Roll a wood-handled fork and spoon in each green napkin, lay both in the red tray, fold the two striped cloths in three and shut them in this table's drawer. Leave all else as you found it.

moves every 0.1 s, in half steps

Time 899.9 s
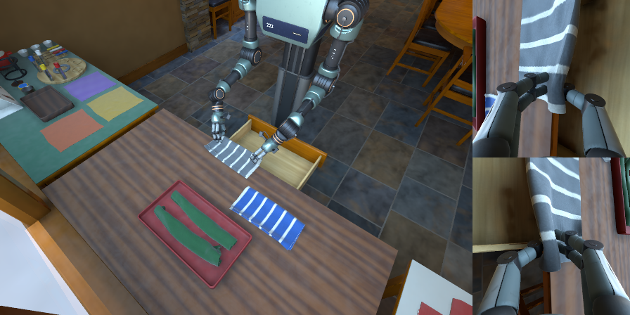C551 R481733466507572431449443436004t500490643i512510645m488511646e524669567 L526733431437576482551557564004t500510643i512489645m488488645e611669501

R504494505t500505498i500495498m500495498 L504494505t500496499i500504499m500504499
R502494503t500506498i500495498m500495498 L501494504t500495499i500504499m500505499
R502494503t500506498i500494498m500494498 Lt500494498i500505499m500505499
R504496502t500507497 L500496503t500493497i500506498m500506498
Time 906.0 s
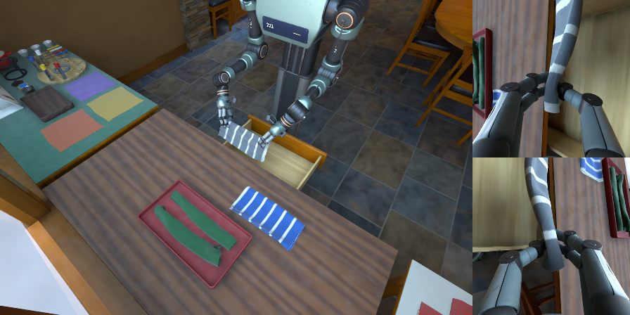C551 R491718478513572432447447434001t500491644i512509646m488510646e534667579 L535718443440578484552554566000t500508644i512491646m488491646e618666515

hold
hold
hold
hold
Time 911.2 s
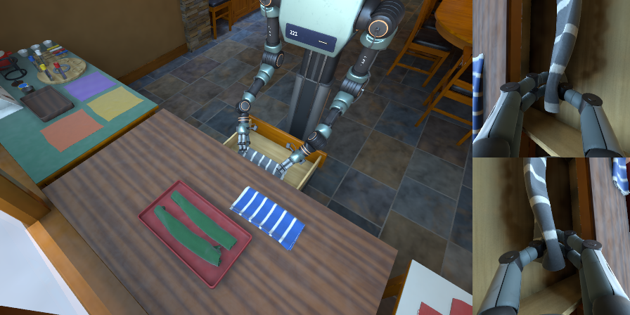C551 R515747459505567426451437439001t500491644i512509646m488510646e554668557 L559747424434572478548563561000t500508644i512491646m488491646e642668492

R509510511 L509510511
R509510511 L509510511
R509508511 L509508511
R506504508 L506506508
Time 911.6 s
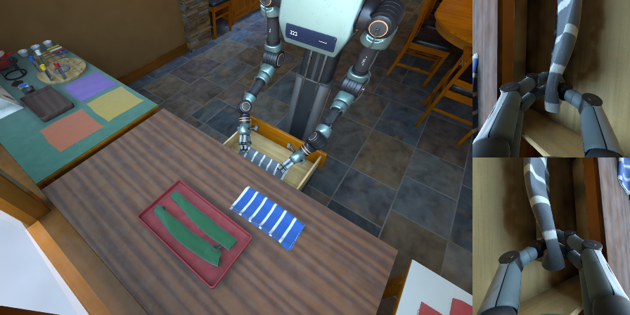C551 R517749461505567426451437439001t500491644i512509646m488510646e555668558 L561749426434572478548563561000t500508644i512491646m488491646e643667492

R502500503
hold
hold
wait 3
R504502505 L504502505
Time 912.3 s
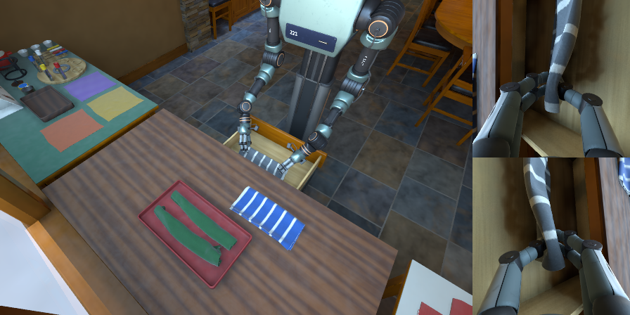C551 R517750461505567426451437439001t500491644i512509646m488510646e555668558 L561750426434572478548563561000t500508644i512491646m488491646e643667493

R506508508 L506506508
R509510511 L509510511
R507510509498500501500 L509510511
R507510509 L509510511
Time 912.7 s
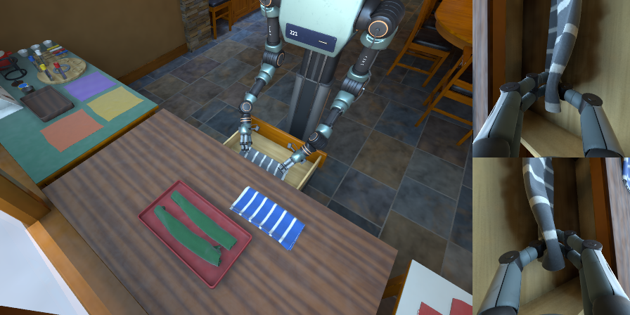C551 R518752462505567426452436440001t500491644i512509646m488510646e555668558 L562752428434572478548563561000t500508644i512491646m488491646e643667493

R507510509 L507508509498500501500
R507510509 L508510507
R507510509498500501500 L508510507
R507512509 L507510509
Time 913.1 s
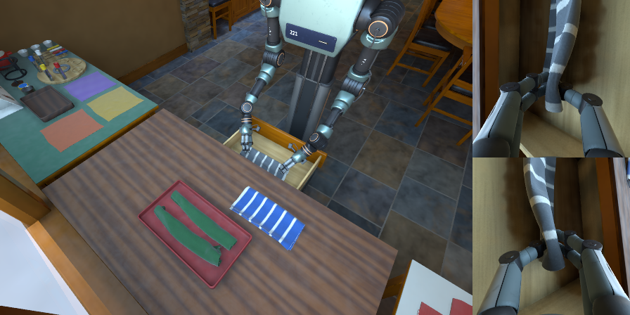C551 R520754464504566425452436440001t500491644i512509646m488510646e555668559 L564754430434571477548564560000t500508644i512491646m488491646e644667493

R507512509 L507510509
R507510509500500503500 L507512509498502501500
R507512509 L507512509
R509512511498502501500 L507512509496500501500
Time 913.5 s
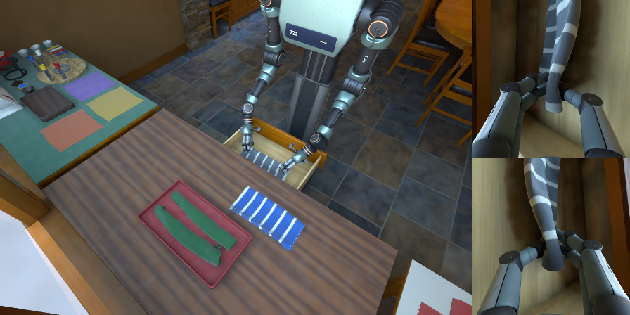C551 R521757466503566425452435440001t500491644i512509646m488510646e556668559 L565757431433571477548565559000t500508644i512491646m488491646e644667493

R507512509498502501500 L507512509
R507512509 L507512509498500501500
R506512508498500504500 L507512509498500501500
R505512506 L506512508498500501500
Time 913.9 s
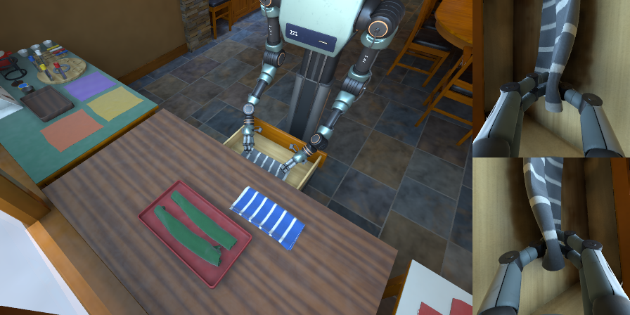C551 R522760468502565424453434442001t500491644i512509646m488510646e556668559 L566760433433570476548566558000t500508644i512491646m488491646e644667494

R506512508 L505512506497500502500
R505510506498502501500 L505510506
R505510506498502504500 L505510506497500502500
R505510506 L505510506
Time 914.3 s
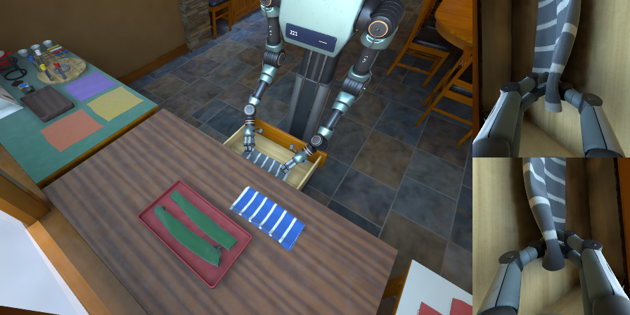C551 R523762469500565424454432443001t500491644i512509646m488510646e556668559 L567762435432568475546568557000t500508644i512491646m488491646e644667493

R504508505498500504500 L505508503497500502500
R504508505 L504508502
R502508503497502502500 L502508503498500501500
L501504502498500501500
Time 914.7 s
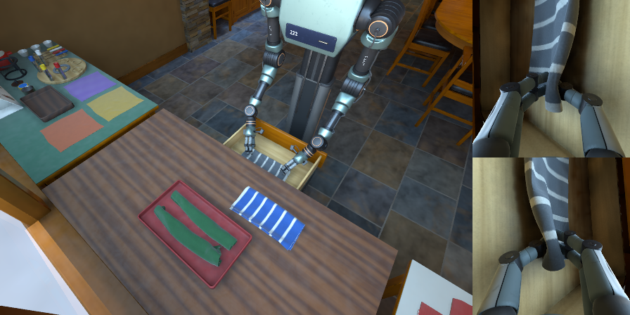C551 R524764469498563423455431444001t500491644i512509646m488510646e555668558 L568764435431567474546569556000t500508644i512491646m488491646e644667493

hold
hold
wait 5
R499498498t500513494i500489495m500489495 L498498501t500485492i500513494m500513494
Rt500511495i500490496m500490496 L497496500t500493497i500506497m500506497
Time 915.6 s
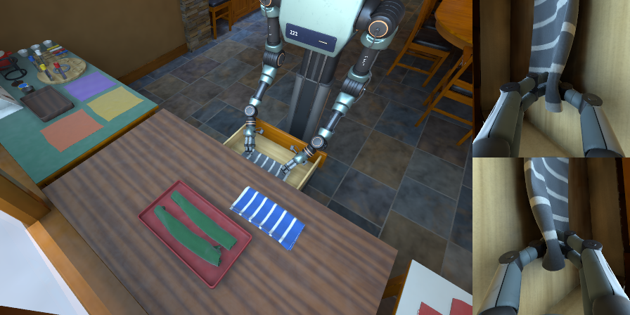C551 R524764469498563423455430444001t500491644i512509646m488510646e555668558 L568764435431567473546569556000t500508644i512491646m488491646e644667492

R498496497502500499500t500507497i500494497m500493497 Lt500503501i500499500m500499500
Rt500498500i500501499m500501499 L499496498502500499500t500508502i500494501m500494501
R499496498t500492502i500507501m500506501 L499496498t500511502i500492501m500492501
Rt500492502 Lt500508501i500494501m500494501
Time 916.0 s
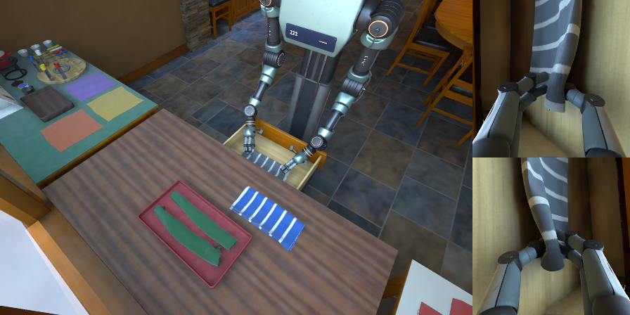C551 R523764469498564423454431444005t500489644i512511646m488511646e555668558 L567763434431568474546569556011t500514645i512487647m488486646e644667493

R500496500503500500500t500490502i500509501m500509501 L500496500t500506500i500494500m500494500
Rt500495500i500505500m500505500 L500496500503500500500
R501496502502500499500t500494500i500506500m500506500 L501496502t500504500i500495500m500495500
R501496502t500497500 L503496500502500499500t500504500
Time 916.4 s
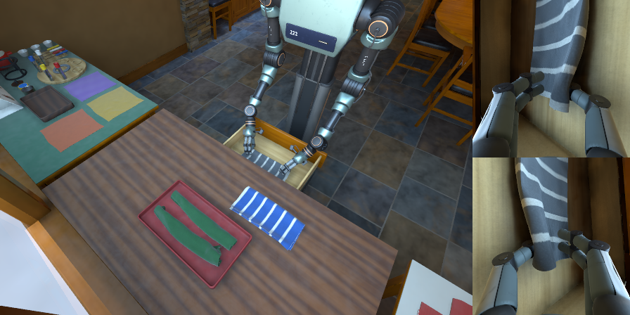C551 R523763469499565424454432443022t500480645i512519646m488519646e556668558 L567763434431568475546568557023t500520645i512481647m488481647e644667492

R501494502503500498500t500495500i500505500m500505500 L502494503503500498500t500505500i500495500m500495500
R502494503i500504500m500504500 L502494503503500498500
R504494505503500498500t500495500i500505500m500505500 L504494505503500498500t500504500i500495500m500495500
R505496506503500498500 L504496505t500503500
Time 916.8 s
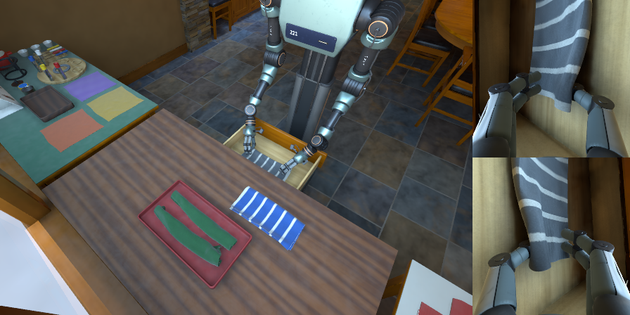C551 R524762469500567425453434441032t500475646i512524647m488524647e557668559 L568762435432570476547566559032t500525645i512476647m488476647e645667493

R504496505503500498500t500495500i500505500m500505500 L504496505503500498500t500505500i500495500m500495500
R505498506503500498500 L505498506503500498500
R507498509505500496500t500497500i500503500m500503500 L507498509505500496500t500503500i500497500m500497500
R510498513505500496500t500498500i500502500m500502500 L511498514505500496500t500502500i500498500m500498500
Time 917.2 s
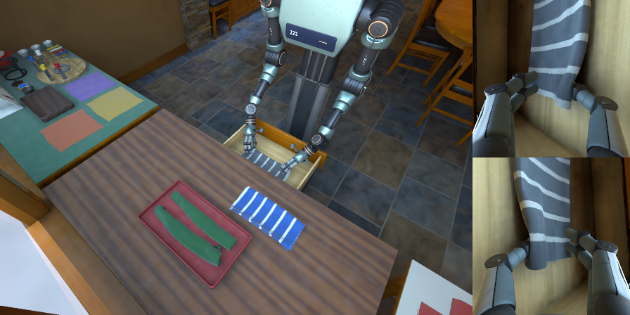C551 R525762470501569427452437440041t500470646i512528647m488528647e558667560 L569762436434571478548564560042t500530646i512471647m488471647e645667494

R514498517506500495500 L514498517506500495500
R515498519506500495500t500499500i500502500m500502500 L515498519506500495500t500501500i500499500m500499500
R514496517506500495500m500501500 L514498517506500495500i500499500m500499500
R511496514506500495500i500501500 L512496516506500495500
